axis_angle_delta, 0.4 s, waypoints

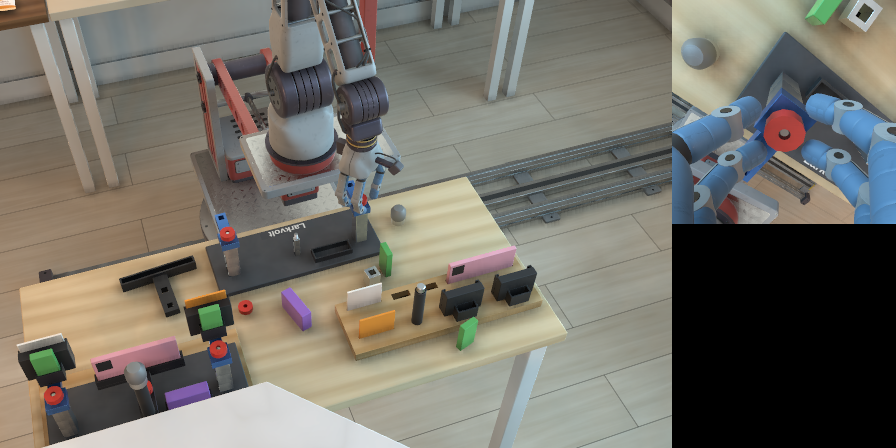R 631 24 138, 0 0 -100, 62 -78 0, 30, tips 18 -22 146, 18 23 147, -18 21 147, -18 -21 147. Base. Camera 1684 -419 1311, -63 23 -74, 35 94 0

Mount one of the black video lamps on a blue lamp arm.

position: 0.6 0.5 2.2; rotation: 0.06 0.48 -0.88 0.1; gripper: 2.9; thumb: 0.0 0.1 0.0; index: 0.0 -0.1 -0.1; middle: 0.0 0.2 0.0; ring: 0.0 0.0 0.0
base: 0.0 0.0 0.0
